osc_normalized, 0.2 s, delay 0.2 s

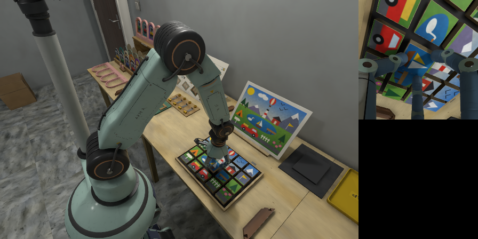R 377 -75 62, 0 0 -100, 100 8 0, 44, tips 0 -27 146, 28 14 147, -28 14 147. Base. Camera 0 -418 805, 36 63 -69, 85 -53 -4

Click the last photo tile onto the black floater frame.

[0.000, 0.000, 0.000, 0.000, 0.000, 0.000, 0.60, 0.000, 0.000, 0.000, 0.000, 0.000, 0.000, 0.000, 0.000, 0.000, 0.000, 0.000, 0.000]
